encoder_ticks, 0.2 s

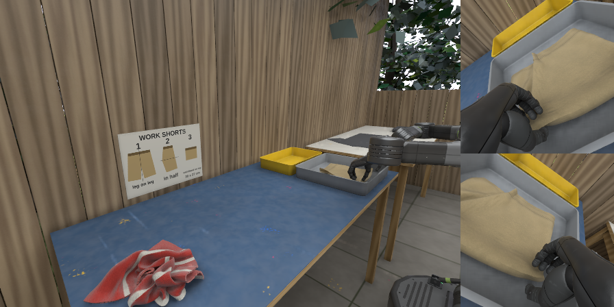R joints 91 43 -87 128 48 -82 89, 457 -96 51, 0 13 -99, 100 -1 -1, 31, tips 15 24 124, 21 69 125, 4 71 125, -13 71 121, -28 73 109. L joints 103 45 -101 129 51 -74 94, 457 110 51, 0 -12 -99, -100 0 0, 22, tips 15 -30 124, 21 -68 125, 4 -66 125, -13 -62 122, -27 -64 109. Torso joints 196. Base. Camera 109 1328 491, 71 -66 -26, -69 -73 -3
3085,2542,1055,3502,2597,1114,3062,31,15,24,124,21,69,125,4,71,125,-13,71,121,-28,73,109,3224,2564,898,3511,2624,1207,3115,22,15,-30,124,21,-68,125,4,-66,125,-13,-62,122,-27,-64,109,196,0,0,2048

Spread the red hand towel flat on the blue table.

3092,2542,1061,3508,2608,1105,3062,31,15,24,124,21,69,125,4,71,125,-13,71,121,-28,73,109,3231,2567,904,3516,2634,1202,3112,24,15,-26,124,21,-67,125,4,-66,126,-13,-68,122,-27,-70,109,196,0,0,2048
